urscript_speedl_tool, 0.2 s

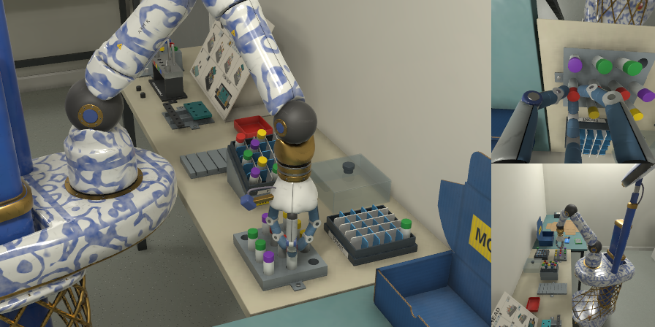R 73 744 1076, -1 100 -1, 12 1 99, 15, tips 0 -15 146, 14 8 147, -12 7 146. Base. Camera 818, -1 47 88, 100 2 0

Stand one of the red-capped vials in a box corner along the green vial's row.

speedl(in_tool([-0.020, 0.024, -0.138, 0.00, 0.00, 0.00]), a=5)
rq_move(254)
set_thumb([0.000, -0.011, 0.006])
set_index([0.011, 0.006, 0.009])
set_middle([-0.013, 0.009, 0.009])
set_base([0.000, 0.000, 0.00])
